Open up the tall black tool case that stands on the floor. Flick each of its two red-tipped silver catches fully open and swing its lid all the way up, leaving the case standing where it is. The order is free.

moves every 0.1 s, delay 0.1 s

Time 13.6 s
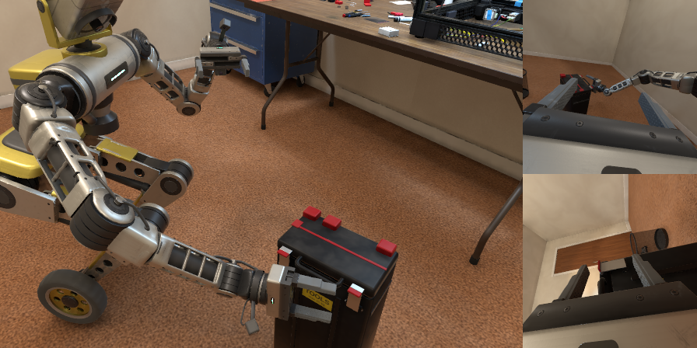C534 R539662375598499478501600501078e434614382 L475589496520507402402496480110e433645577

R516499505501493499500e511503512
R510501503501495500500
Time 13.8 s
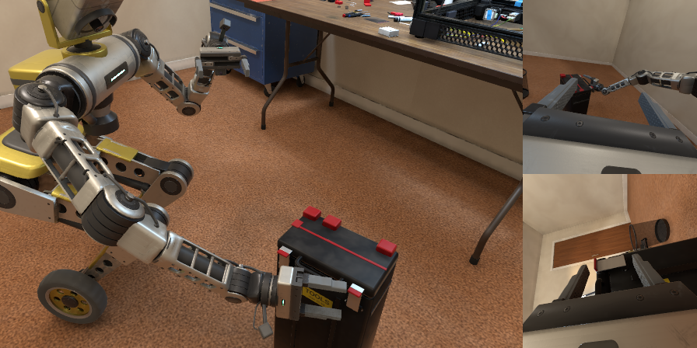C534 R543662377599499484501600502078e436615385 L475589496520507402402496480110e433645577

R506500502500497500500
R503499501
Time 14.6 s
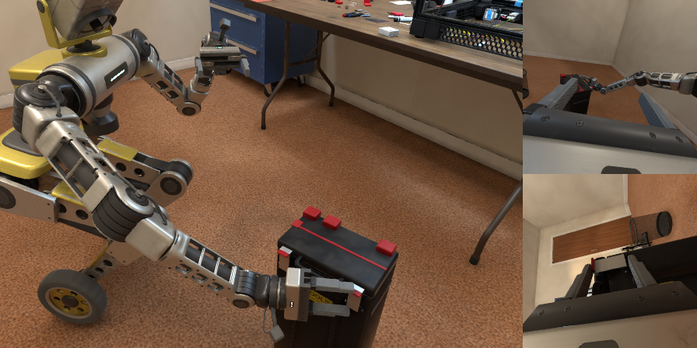C534 R546662378599498488502600503064e438616387 L475589497520507402402497480110e433645577

R497512500510505494500
R497510501510505495500
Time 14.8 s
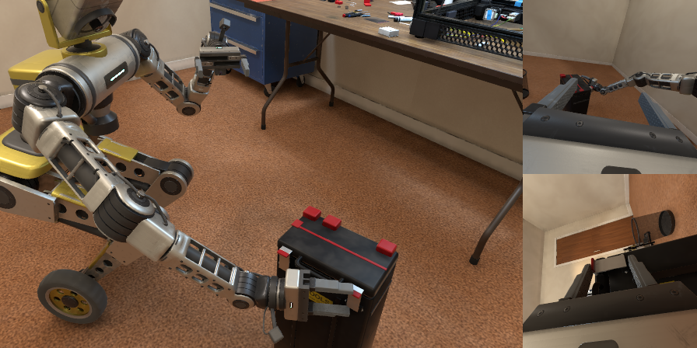C534 R545663377599493485508599509064e438619389 L475589497520507402402497480110e433645577

R498506501508505497500
R499501501506503498500
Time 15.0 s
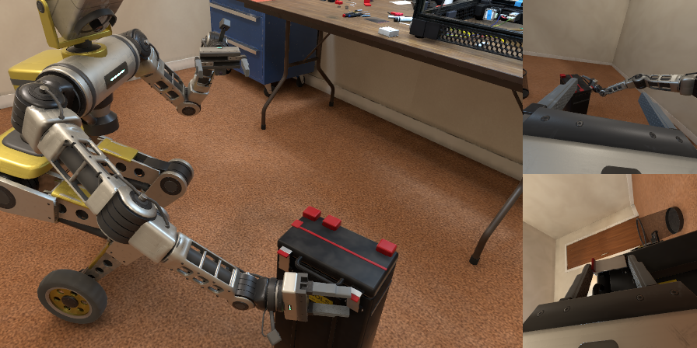C534 R545663376598490480513598517063e438621391 L475589497520507402402497480110e433645577

R500500501503501499500
R500499502
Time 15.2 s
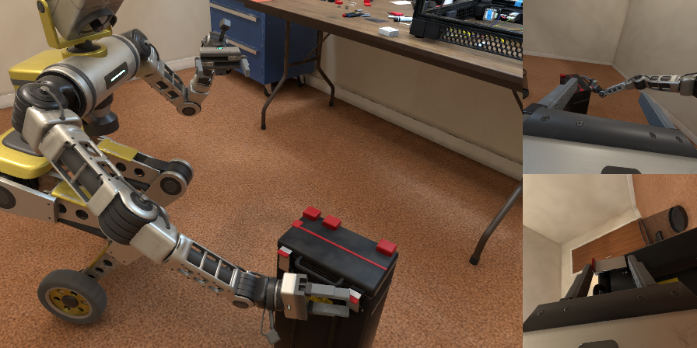C534 R545663376597489478515597520063e438621391 L475589496520507402402496480110e434645577

hold
hold
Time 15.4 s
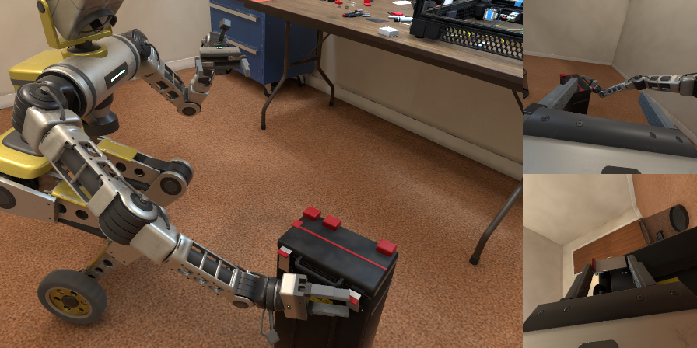C534 R545663376597489477515597520059e437621390 L475589497520507402402496480110e434645577

R501501503501499500519
hold
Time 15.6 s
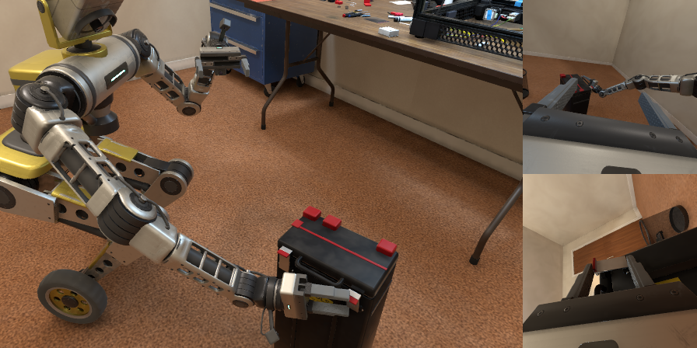C534 R544663376597490477515597520059e437621390 L475589497520507402402497480110e434645577

hold
hold
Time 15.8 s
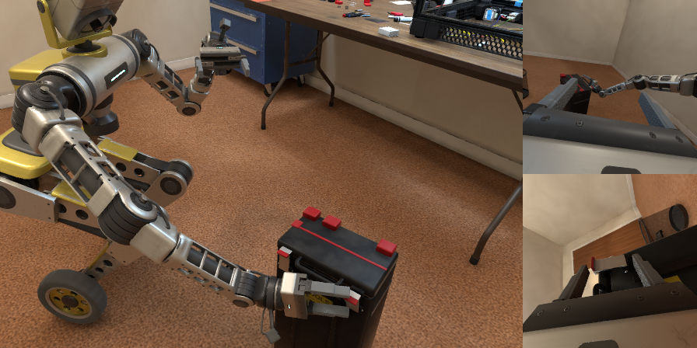C534 R545663377597490478515597521078e438621391 L475589497520507402402496480110e434645577

hold
R501500499496499503500
R503501499490497507500
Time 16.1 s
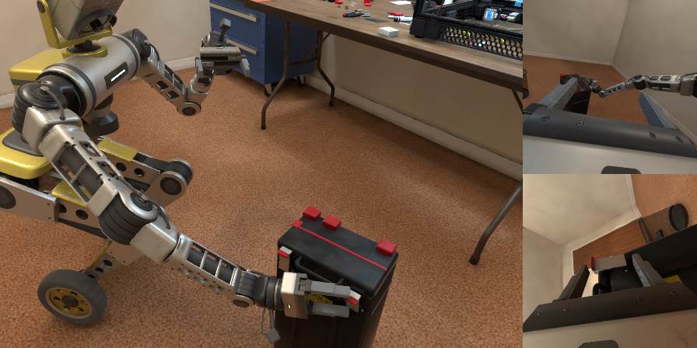C534 R545663376597491479513597518078e437620390 L475589496520507402402496480110e434645577

R503503499487496509500
R502506500487495509500
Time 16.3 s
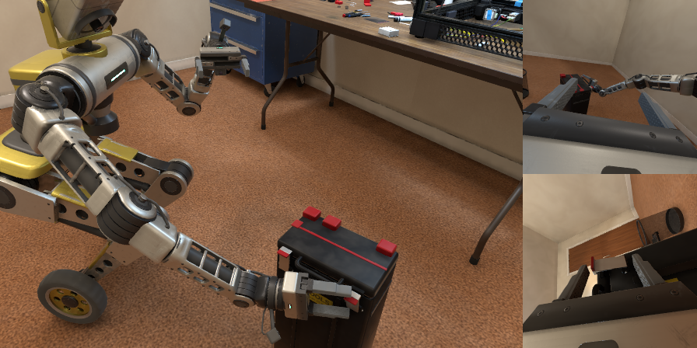C534 R546663376598494482508599511078e437618389 L475589497520507402402496480110e434645577

R499506498489497508500
R494506493491502507500
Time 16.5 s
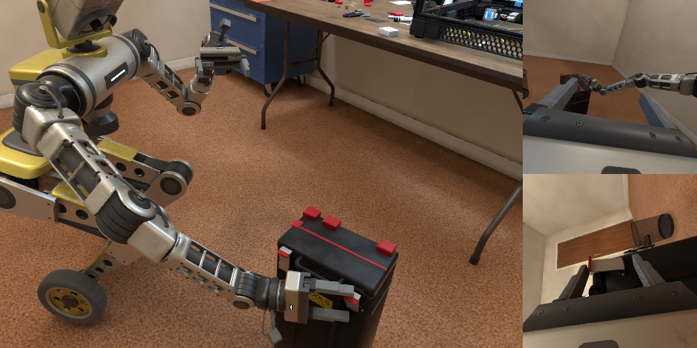C534 R546664376599499485501600502079e437617388 L475589497520507402402496480110e434645577

R491509489492505507500
R489511488491506507500
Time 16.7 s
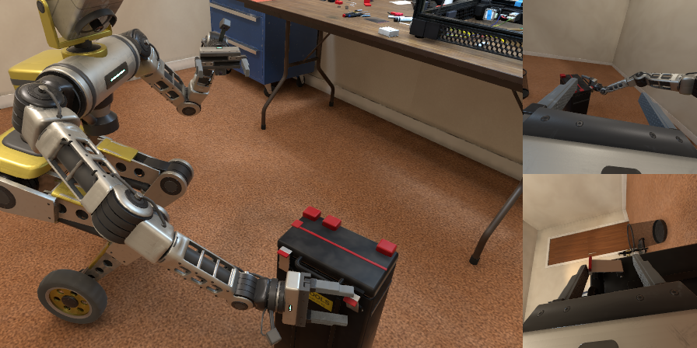C534 R544665374598502482497600495079e436616385 L475589497520507402402497480110e433645577

R488513487491507507500
R489512487490507506500e499500499
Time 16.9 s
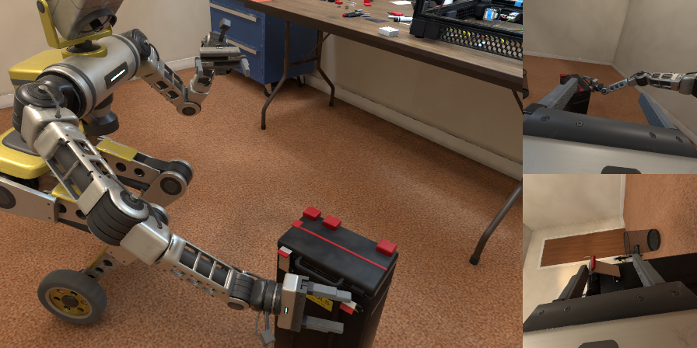C534 R542668371597506477491599488078e435616384 L475589497520507402402496480110e433645577

R490513487490507506500
R492514489490505506500
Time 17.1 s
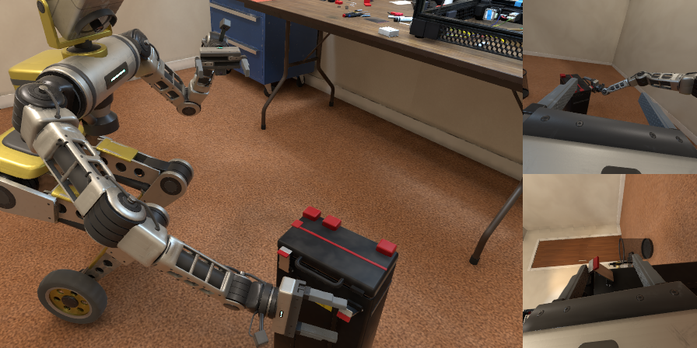C534 R539670368596508472486597481078e435616384 L475589497520507402402496480110e433645577

R493513492492504505500
R496509495494502504500
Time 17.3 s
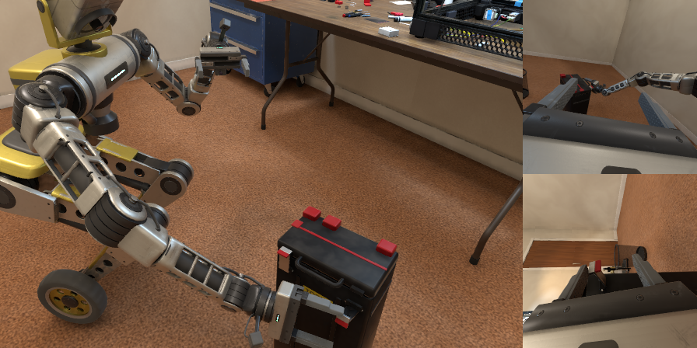C534 R538674366594510468481595475078e435617385 L475589496520507402402496480110e433645577

R497502498496501503500
R496498499499500501500
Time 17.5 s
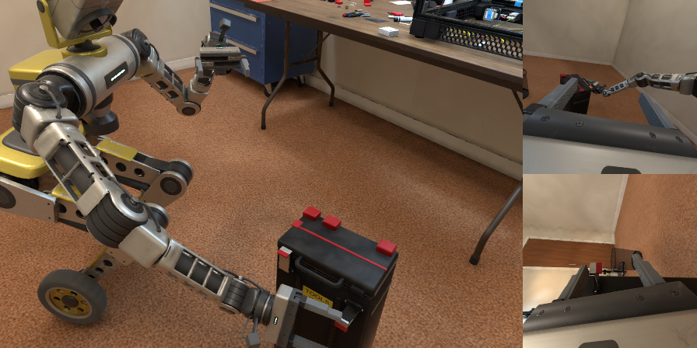C534 R537674365594511466479593471079e435617385 L475589497520507402402497480110e433645577

R491491503503497500500
R485483508506494499500
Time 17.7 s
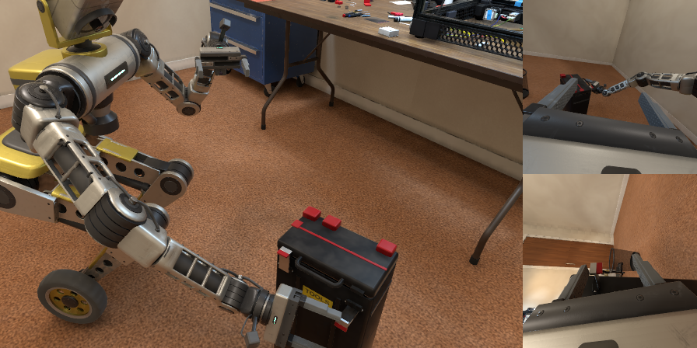C534 R536674365594511467478593471078e433615382 L475589496520507402402496480110e433645577

R479480514508490498500
R474483519510487497500
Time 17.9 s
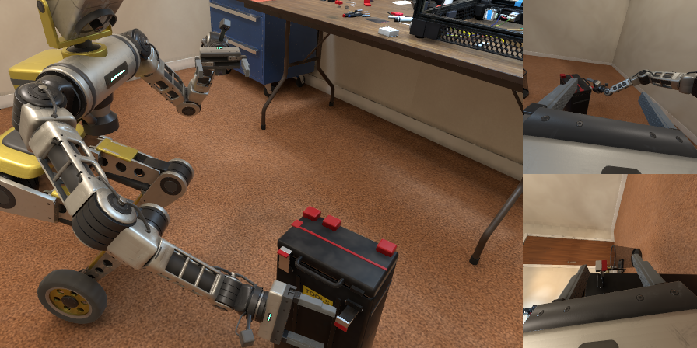C534 R532669368595512473481595475078e427610375 L475589497520507402402496480110e433645577

R472486523510485497500e475483478
R473489526510485497500
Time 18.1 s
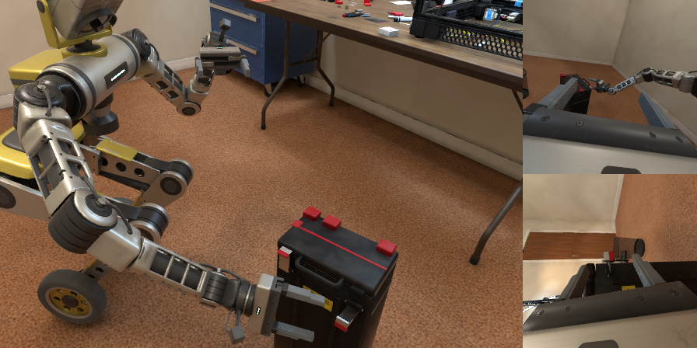C534 R524665373598512487486597481078e422606370 L475589497520507402402496480110e433645577

R474492528509484497500
R475495529508484497500
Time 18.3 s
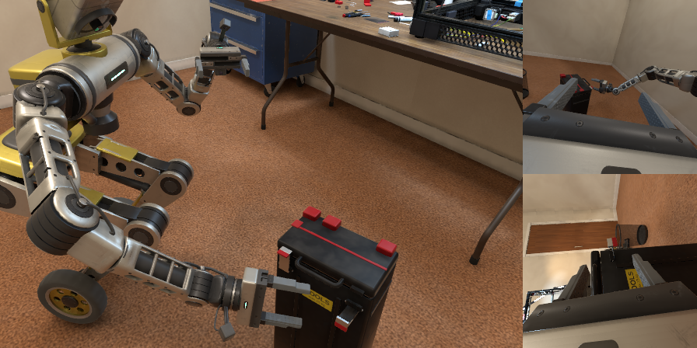C534 R520663378599510495489598486078e417604367 L475589497520507402402496480110e433645577

R477497530508484497500
R480497530508484496500
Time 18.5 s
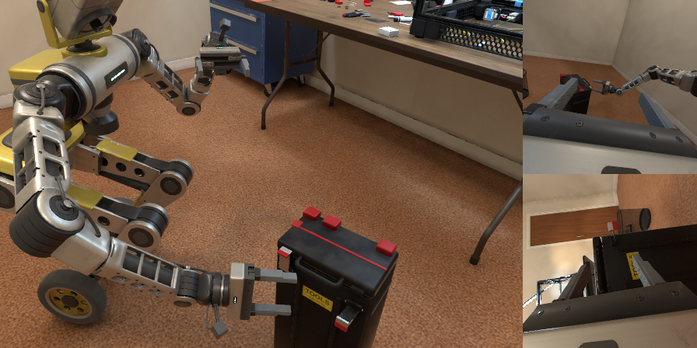C534 R514662384599508508493599491078e414604365 L475589497520507402402496480110e433645577

R486499530507486496500
R494501530506488496500e510505505
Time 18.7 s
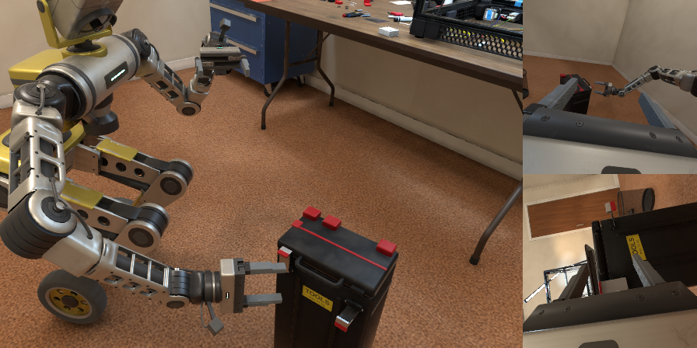C534 R510662391598504520496600496078e413604365 L475589497520507402402496480110e433645577

R503501526505491496500
R511500519503494497500
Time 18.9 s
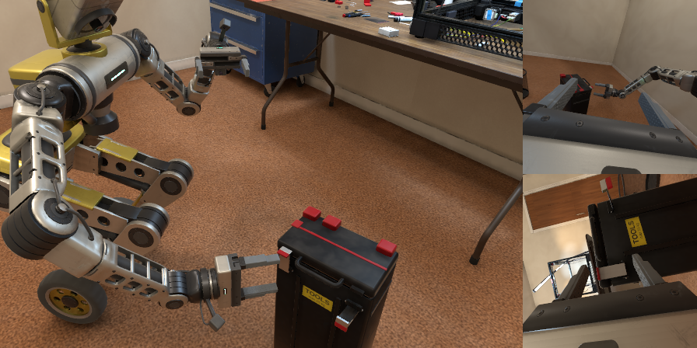C534 R510662399596499529500600501078e416605367 L475589496520507402402496480110e433645577

R513501512
R510500507
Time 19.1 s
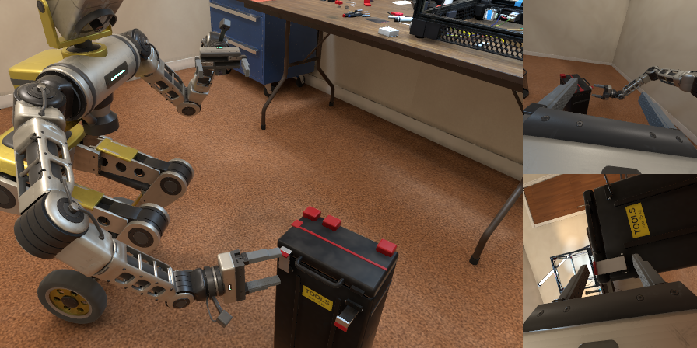C534 R512662401595498532501600502078e419607369 L475589496520507402402496480110e433645577

R505500503501500500500
hold
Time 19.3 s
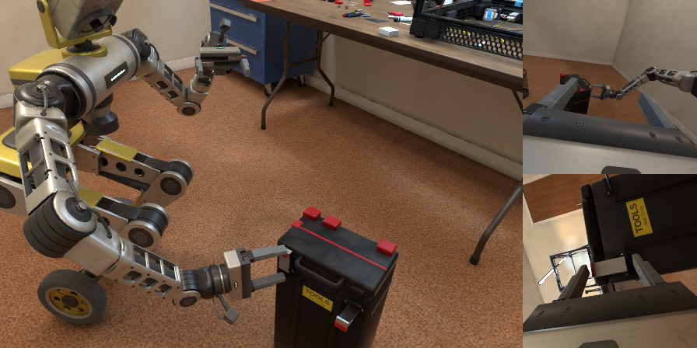C534 R514662402595498532501600502078e420607369 L475589497520507402402496480110e433645577

hold
R500500500499500500469
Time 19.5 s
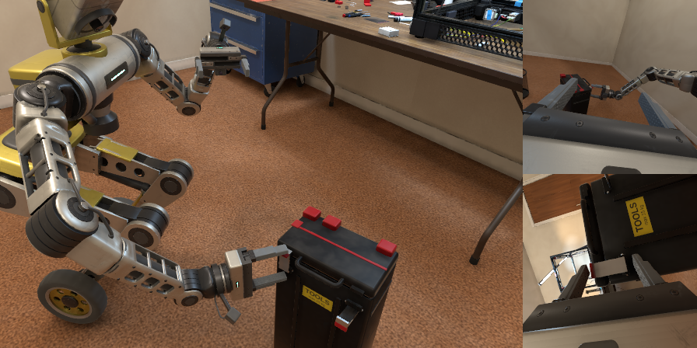C534 R514662402595498532501600503078e420607369 L475589497520507402402496480110e433645577

R500503500
R500507500500500500500
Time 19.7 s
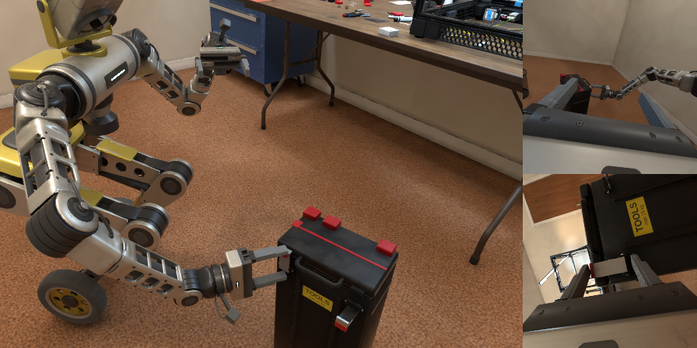C534 R514662402595498532502600502064e420607369 L475589497520507402402497480110e433645577

R499510500503500498500
R499512500506500496500
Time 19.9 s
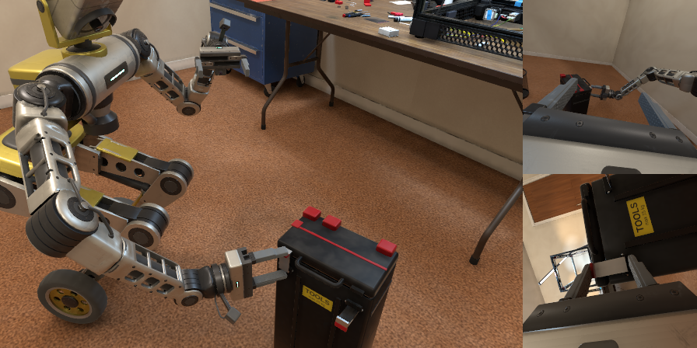C534 R514662402595497532502600503064e420608370 L475589497520507402402497480110e433645577

R498512499509500494500
R498510500508500495500
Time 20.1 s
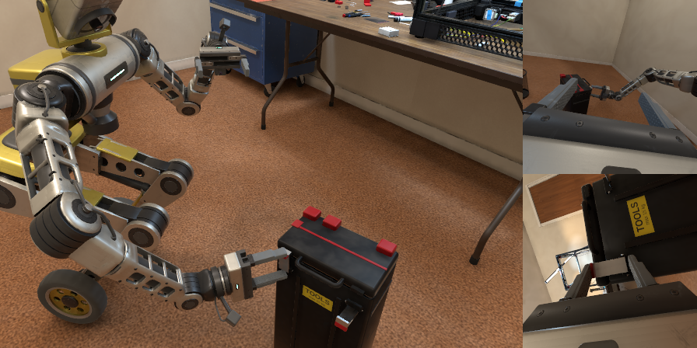C534 R514662402594489531509599510064e421612372 L475589497520507402402497480110e433645577

R499505500506500497500
R500501500504500498500
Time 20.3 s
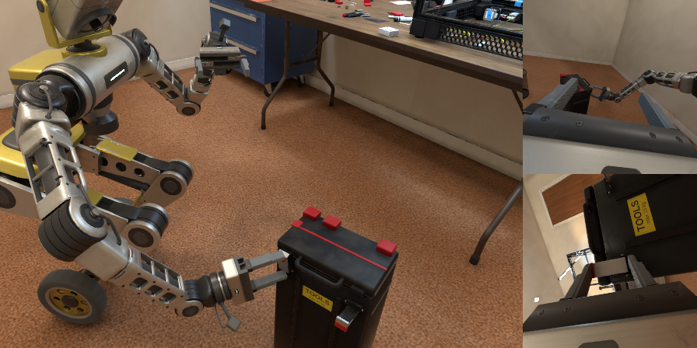C534 R513663401593481530514598517063e422614373 L475589497520507402402497480110e433645577

R500500500503500499500
hold
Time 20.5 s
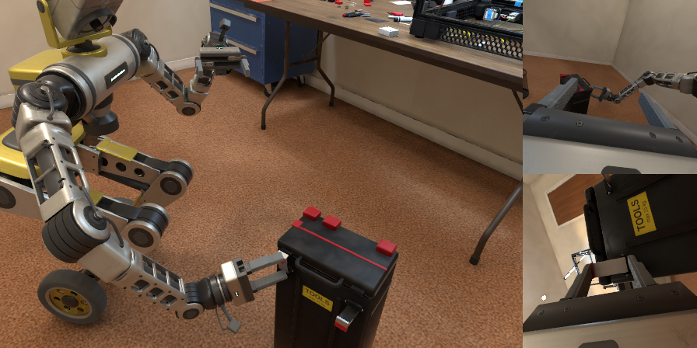C534 R513663401593479530515597520063e422615374 L475589497520507402402496480110e433645577

hold
R501500501500500501515
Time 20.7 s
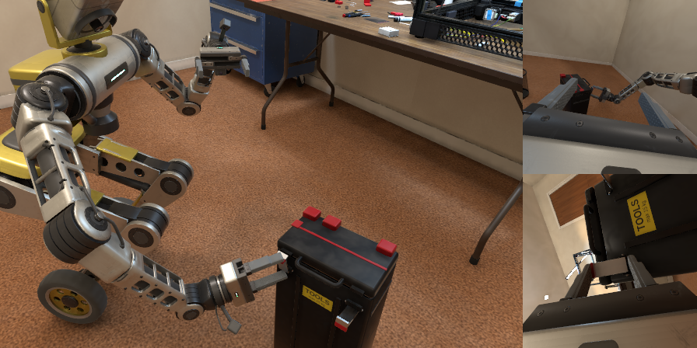C534 R513663401593479530516597520063e422615374 L475589496520507402402496480110e433645577

hold
R500500500
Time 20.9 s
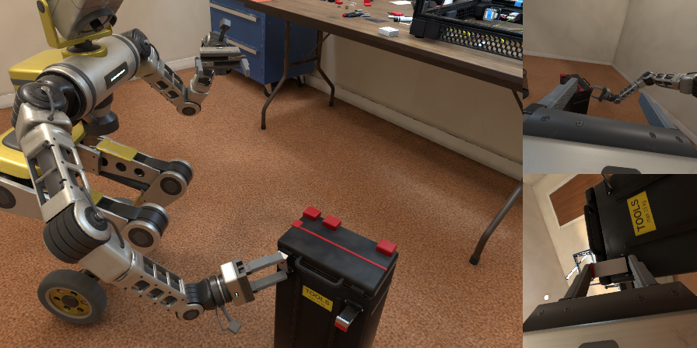C534 R513663401593479530515597520078e422615374 L475589497520507402402496480110e433645577

hold
R500500499499500501500
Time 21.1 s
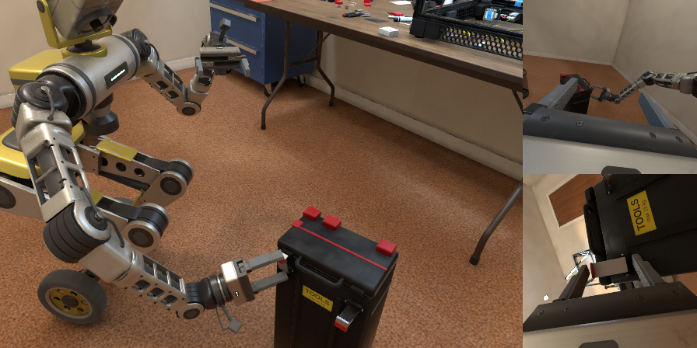C534 R513663401593479530515597520078e422615374 L475589497520507402402496480110e433645577

R501501500495500505500
R502502501490500508500
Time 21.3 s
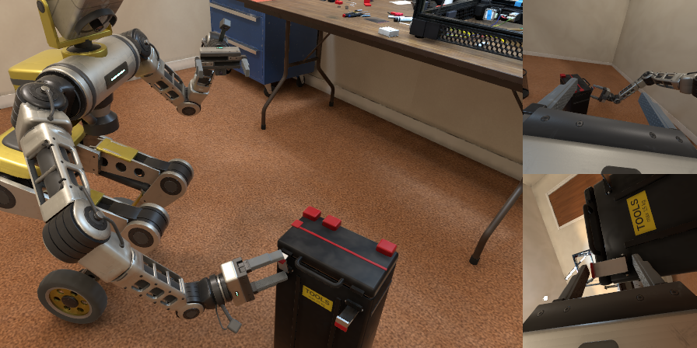C534 R513663401594483530512598517078e421613373 L475589496520507402402496480110e433645577

R502503501487500509500
R500506500487499510500
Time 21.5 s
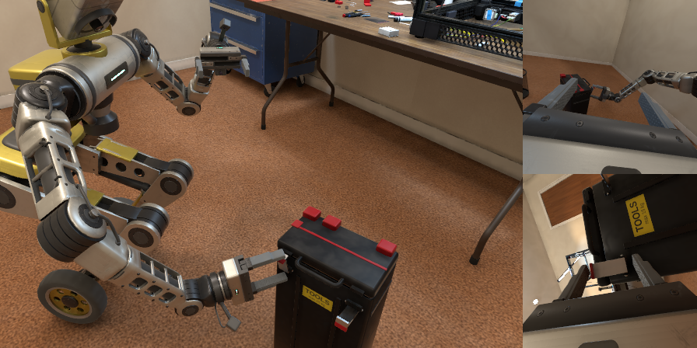C534 R514663401595490531507599510078e420610371 L475589497520507402402496480110e433645577

R497507496490499508500e495485493
R493507491492500506500
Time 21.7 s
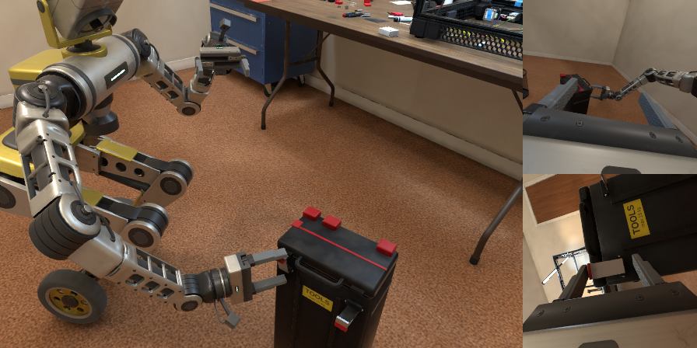C534 R513664401595501532499600499079e419607369 L475589497520507402402496480110e433645577

R490510487492500507500
R489512486491500508500e485495492
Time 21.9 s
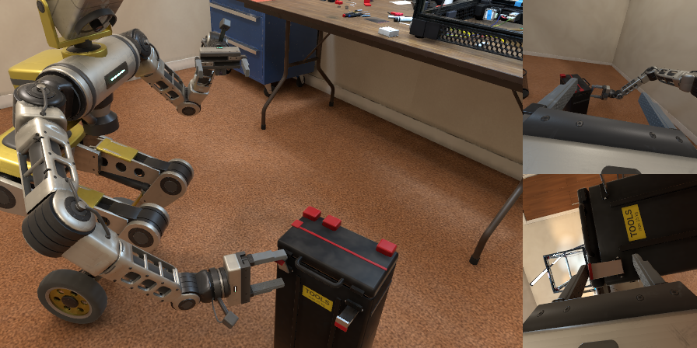C534 R512665399595505532496600494079e417605367 L475589497520507402402496480110e433645577

R489513486491500508500
R489513486491500507500
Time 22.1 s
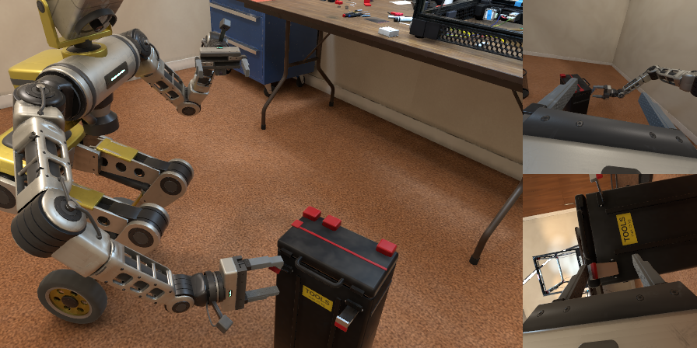C534 R509668395594513531490599487078e414604366 L475589497520507402402496480110e433645577

R491514488491500506500
R493514490491500507500
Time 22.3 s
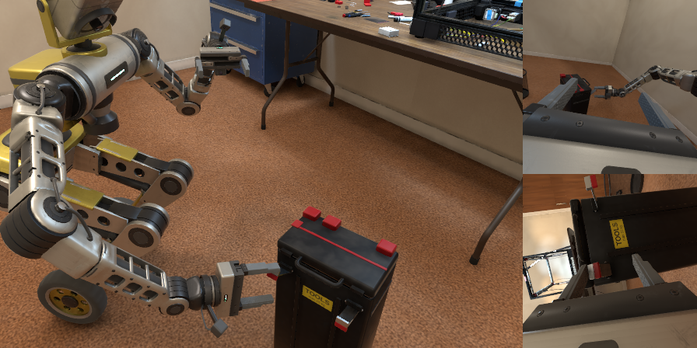C534 R507671392593520530485597480078e412603365 L475589497520507402402496480110e433645577

R495511493492500506500
R497507496494500504500
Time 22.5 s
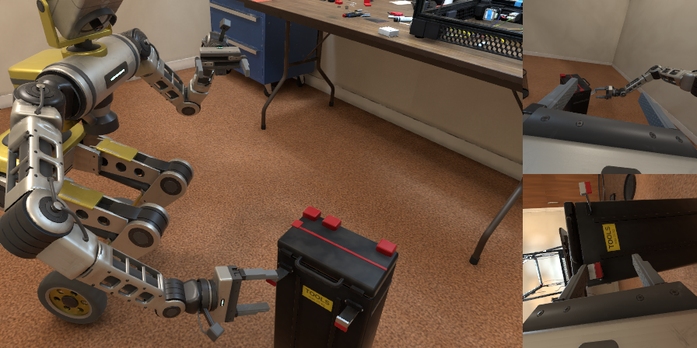C534 R506674390592527529480594474078e412602364 L475589497520507402402496480110e433645577

R499498498495500504500
R498492497494500506500
